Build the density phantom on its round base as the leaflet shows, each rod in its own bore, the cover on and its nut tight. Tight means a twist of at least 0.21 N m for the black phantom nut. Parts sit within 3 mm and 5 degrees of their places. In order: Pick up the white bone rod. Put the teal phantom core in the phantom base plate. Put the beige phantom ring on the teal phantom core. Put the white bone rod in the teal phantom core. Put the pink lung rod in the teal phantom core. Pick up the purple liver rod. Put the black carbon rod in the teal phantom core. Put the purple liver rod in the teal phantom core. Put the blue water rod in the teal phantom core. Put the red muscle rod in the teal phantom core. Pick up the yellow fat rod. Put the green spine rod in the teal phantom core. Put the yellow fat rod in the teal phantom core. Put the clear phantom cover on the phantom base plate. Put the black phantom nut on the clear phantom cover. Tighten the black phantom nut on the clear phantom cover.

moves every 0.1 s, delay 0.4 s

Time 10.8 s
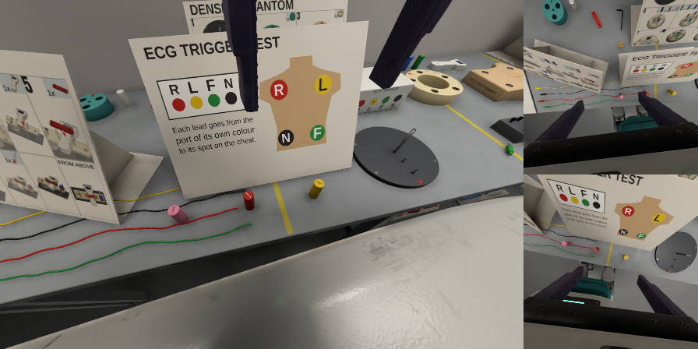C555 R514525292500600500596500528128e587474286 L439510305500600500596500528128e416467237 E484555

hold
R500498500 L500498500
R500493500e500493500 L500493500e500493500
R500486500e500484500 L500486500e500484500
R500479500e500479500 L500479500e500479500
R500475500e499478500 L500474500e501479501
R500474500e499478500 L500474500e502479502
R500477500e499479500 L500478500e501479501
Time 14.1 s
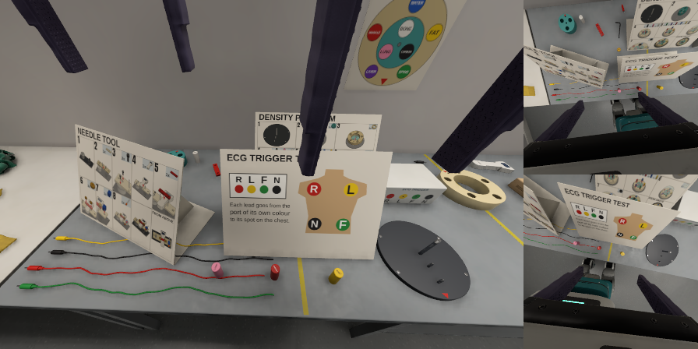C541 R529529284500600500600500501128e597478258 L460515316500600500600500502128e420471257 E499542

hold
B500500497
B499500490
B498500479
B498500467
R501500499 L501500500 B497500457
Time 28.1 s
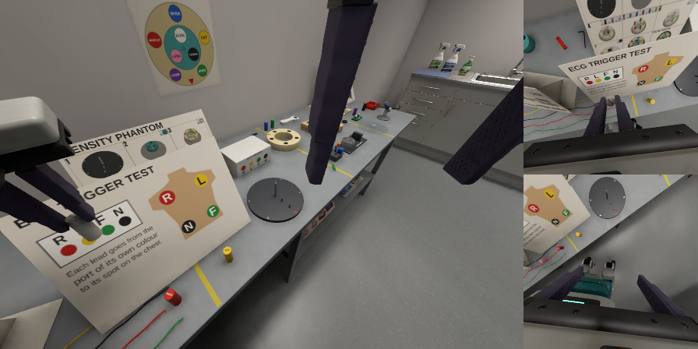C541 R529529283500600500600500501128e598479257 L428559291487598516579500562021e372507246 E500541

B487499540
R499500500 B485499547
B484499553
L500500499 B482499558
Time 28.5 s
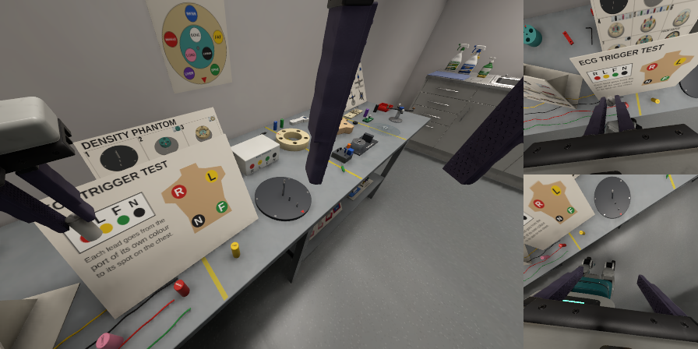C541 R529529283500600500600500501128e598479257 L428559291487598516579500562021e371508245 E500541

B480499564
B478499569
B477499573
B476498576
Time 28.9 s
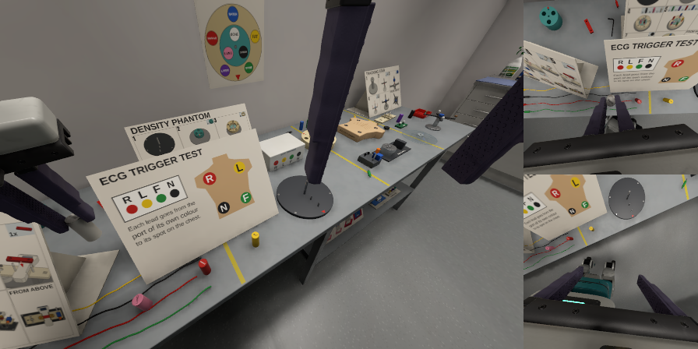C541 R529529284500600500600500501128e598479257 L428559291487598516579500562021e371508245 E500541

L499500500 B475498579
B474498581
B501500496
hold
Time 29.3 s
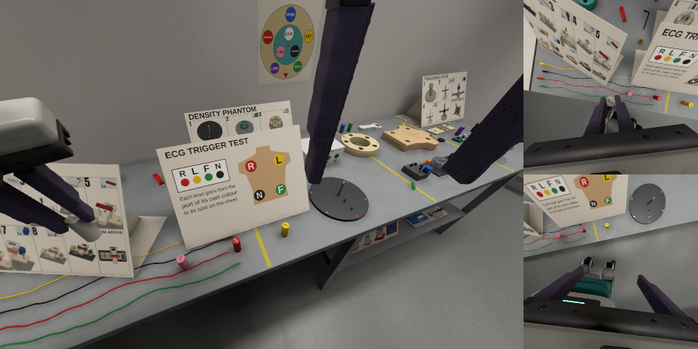C541 R529529284500600500600500501128e598479257 L428559290487598516579500562021e371508245 E500541

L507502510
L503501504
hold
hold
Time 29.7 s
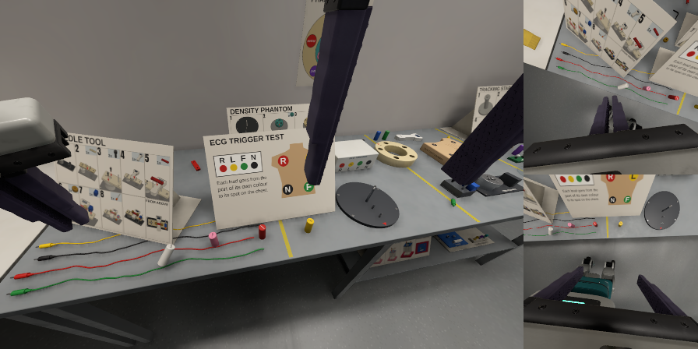C540 R529529283501600501600499501128e598479258 L428559291488598517579499561009e372509246 E500541

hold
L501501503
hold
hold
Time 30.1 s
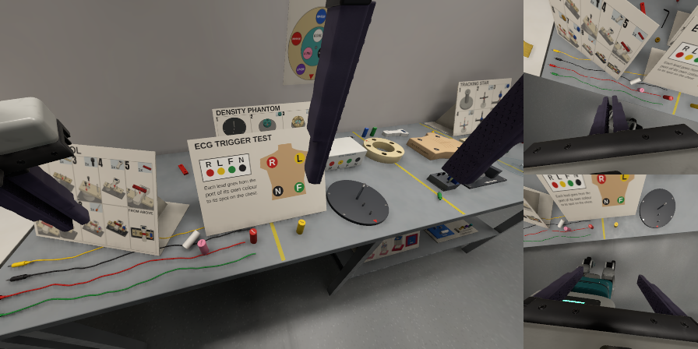C541 R529529284500600500600500501128e598479258 L428559291487598516579500562009e372508246 E500541

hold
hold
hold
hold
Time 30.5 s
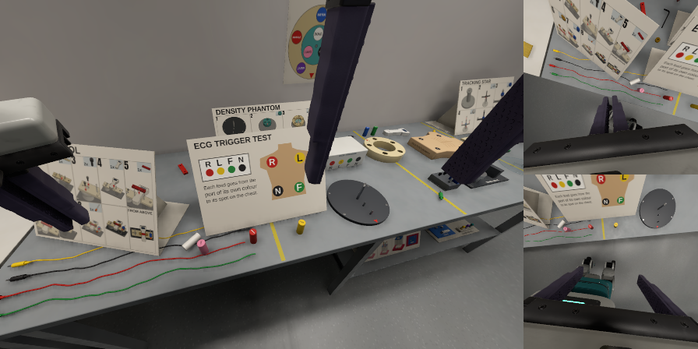C541 R529529284500600500600500501128e598479258 L428559291487598516579500562009e371508246 E500541

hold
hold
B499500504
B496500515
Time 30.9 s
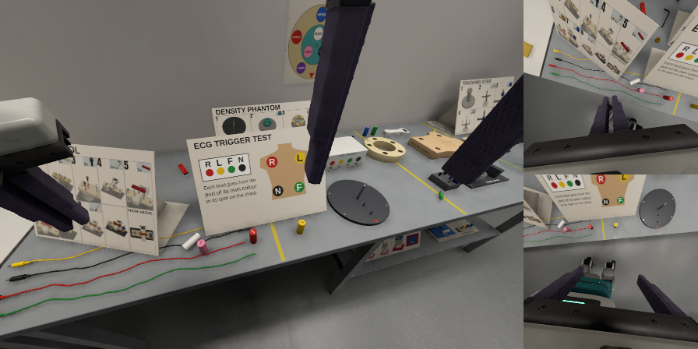C541 R529529284500600500600500501128e598479257 L428559290487598516579500562009e371508245 E500541

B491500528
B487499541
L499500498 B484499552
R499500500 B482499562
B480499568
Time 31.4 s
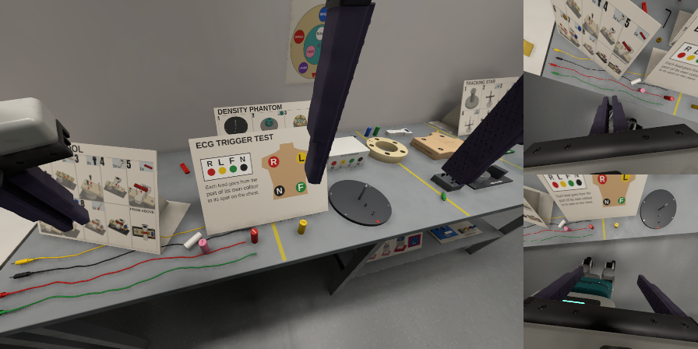C541 R529529283500600500600500501128e597479258 L428559290487598516579501562009e371508243 E500541

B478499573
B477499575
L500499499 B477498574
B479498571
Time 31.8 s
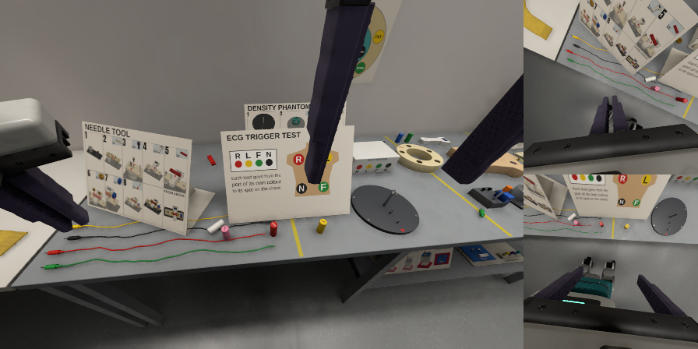C541 R529529284500600500600500501128e596479259 L427559290487598516579500562009e370508240 E500541

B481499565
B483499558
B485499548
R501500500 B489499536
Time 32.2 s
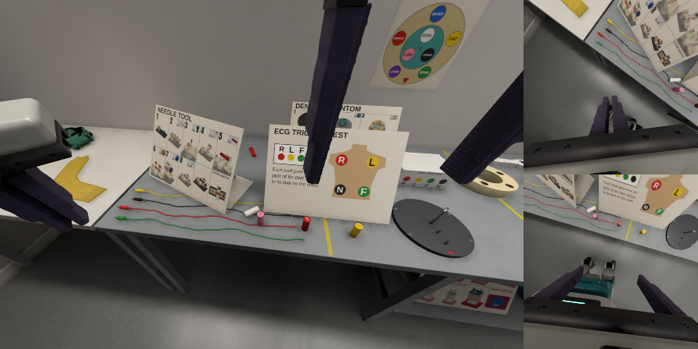C541 R529529284500600500600500501128e596478259 L427559290487598516579500562009e370508241 E500541

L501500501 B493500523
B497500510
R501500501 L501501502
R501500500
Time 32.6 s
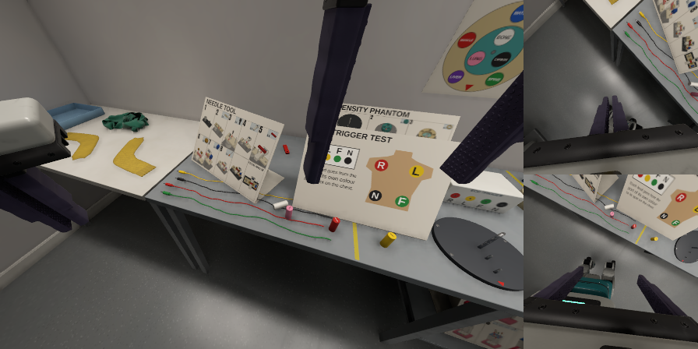C541 R529529284500600500600500501128e597479258 L427559290487598516579500562009e371508243 E500541

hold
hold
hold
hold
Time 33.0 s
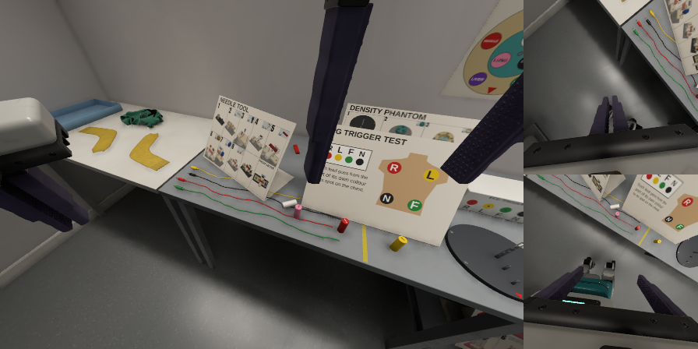C541 R529529284500600500600500501128e598479257 L428559291487598516579500562009e371508245 E500541

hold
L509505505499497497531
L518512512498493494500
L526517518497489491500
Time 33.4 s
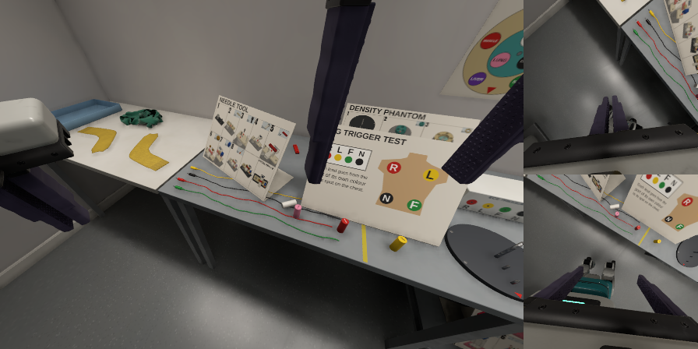C541 R529529284500600500600500501128e598479257 L428559291487598516579500562009e371508245 E500541

L532519521497487488500
L535520522496487487500e511496521
L535521522496487487500e512497521
L535521523497487487500
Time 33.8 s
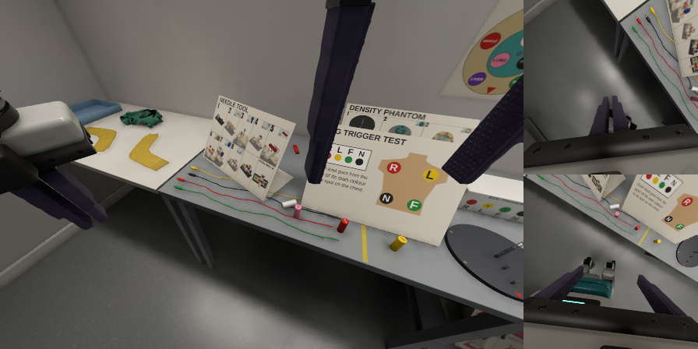C541 R529529284500600500600500501128e598479257 L435564295493599512572496569030e374506251 E500541

L535521523497487487500
L536520523497487487500
L536520524497486487500
L535519524497486487500e511507519
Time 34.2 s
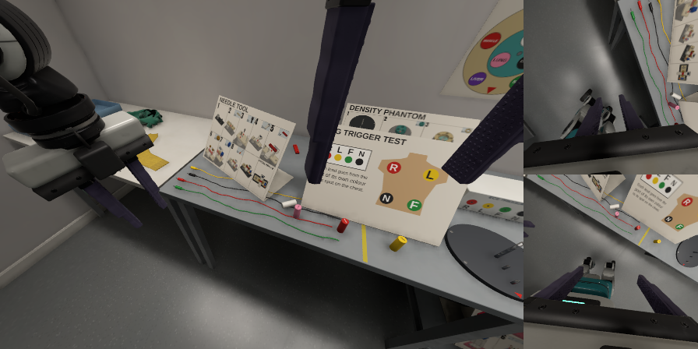C541 R529529284500600500600500501128e597479257 L450573305510599506556489582040e379505261 E500541

L535519524497486487500e511508519
L535519524497487487500e511511519
L535519524497487487500e511513519
L535519525497486487500e511516519
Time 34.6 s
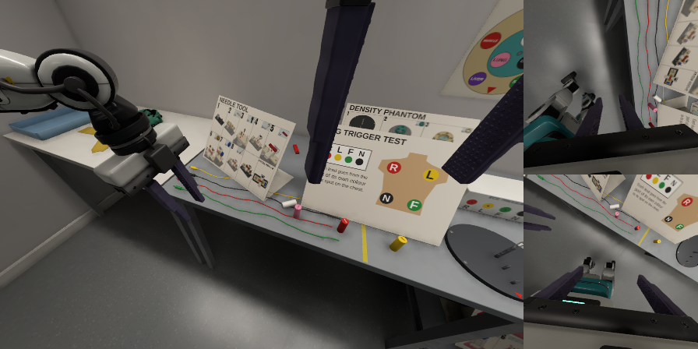C541 R529529284500600500600500501128e598479257 L465582315527596504536486592040e385508271 E500541

L535519525497486487500e511516518
L534519525497486487500e514516518
L534518525497486487500
L535518525497486487500
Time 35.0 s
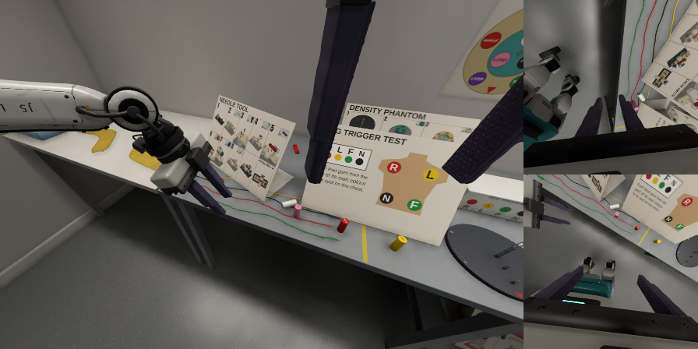C541 R529529284500600500600500501128e598479257 L480590325543590506514487598040e391513280 E500541

L535518526497486487500
L534520526497486487500
L533522525497487487500
L530527523498491491500
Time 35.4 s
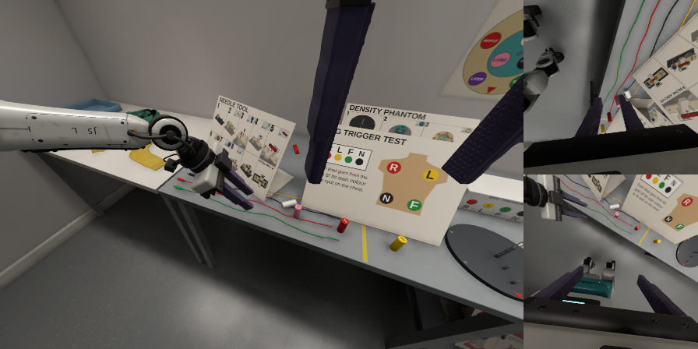C541 R529529284500600500600500501128e598479257 L495599336557581511491492599040e397521288 E500541

L526530520500495495500
L519527514
L512520509
L505510505501499500500
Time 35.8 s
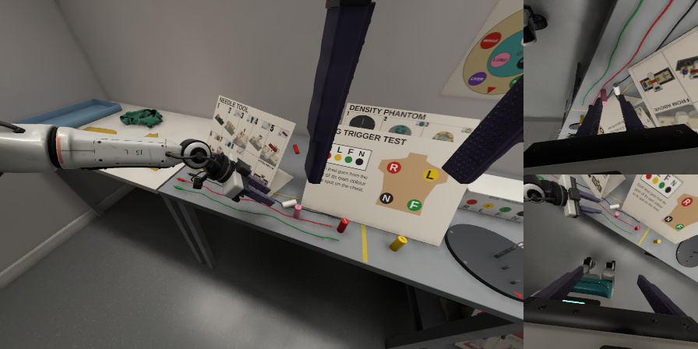C541 R529529284500600500600500501128e598479257 L509609347567572518474500597040e406533295 E500541

hold
hold
hold
hold
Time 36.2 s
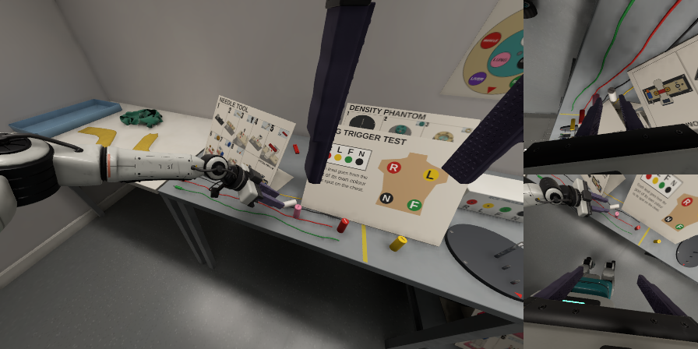C541 R529529284500600500600500501128e598479257 L515618351568571520472500596040e413540298 E500541

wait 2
L505507503
L509514505499499500500
L509516503
L507512503
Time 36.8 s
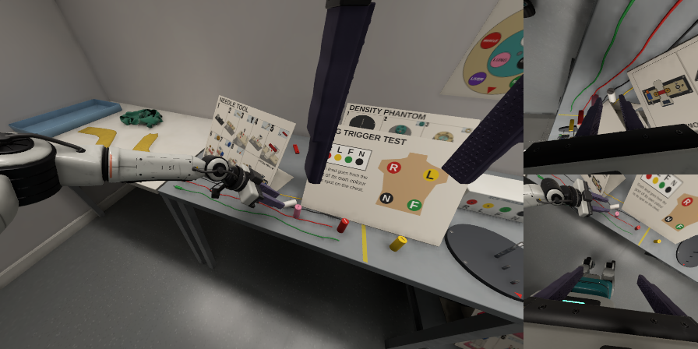C541 R529529284500600500600500501128e598479257 L515618351568571520472500596040e413540298 E500541

L505511502
L505509501
L503506501
hold
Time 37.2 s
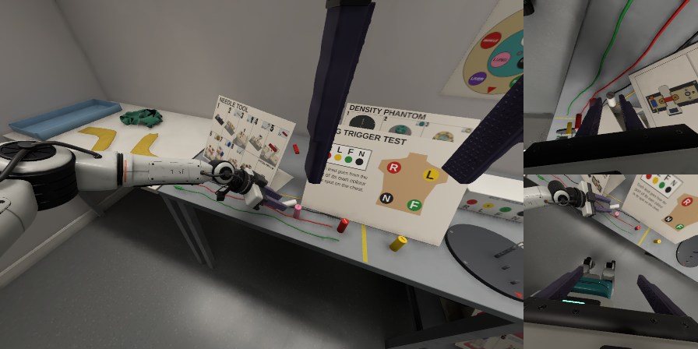C541 R529529284500600500600500501128e598479257 L518624353568571520471501596040e417544300 E500541

hold
L500500500500500500469
hold
hold
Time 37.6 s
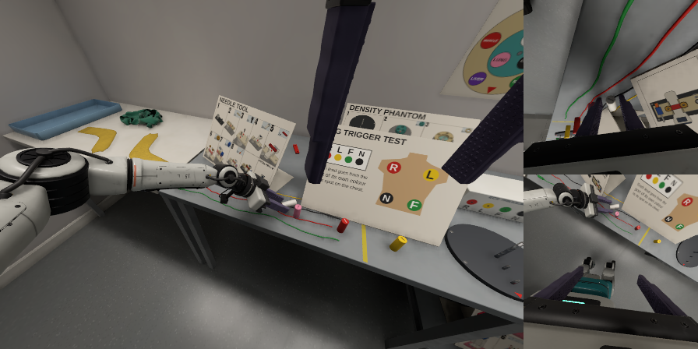C541 R529529284500600500600500501128e598479257 L520626353568571520471501596040e419547300 E500541

hold
hold
hold
hold
hold
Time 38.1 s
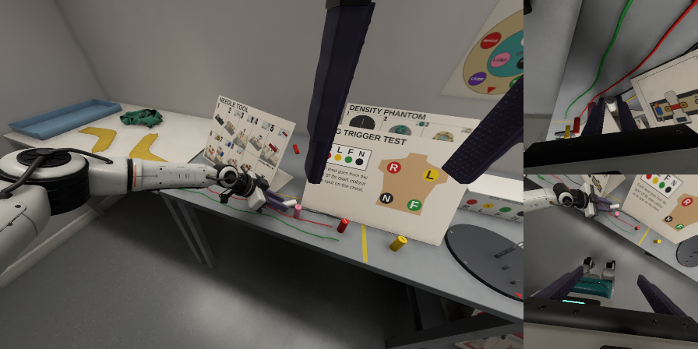C541 R529529284500600500600500501128e598479257 L520627353568571520471501596021e419547300 E500541

L496489498
L492478496
L489472494e486474497
L489471491500500500500
L486466487
L483463482
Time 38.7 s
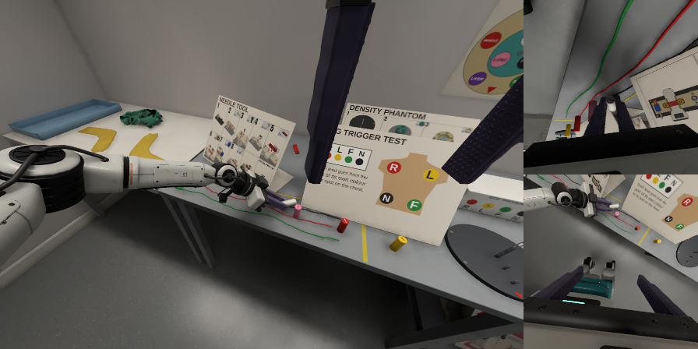C541 R529529284500600500600500501128e598479257 L518622352567571521470500596021e416543299 E500541

L480464479500503501500
L477469476501506504500
L472477475502511506500
L468485475503514509500
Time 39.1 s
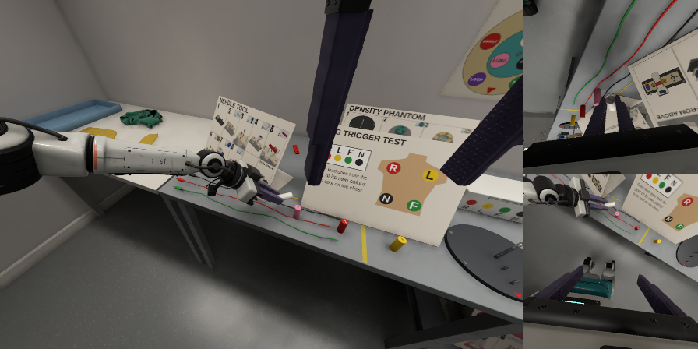C541 R529530284500600500600500501128e598479257 L512608347567571521470500595021e408529296 E500541

L467490476503516510500
L468493477503516510500
L468495478503516510500
L468496479503516510500e488492487
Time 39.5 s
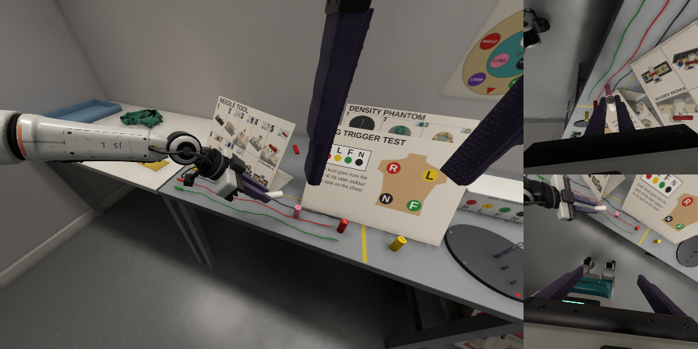C541 R529530284500600500600500501128e598479257 L500597336564576515484494598021e397522288 E500541

L468496480503516510500
L469496480503516510500
L469495479503516510500
L468495480503516511500
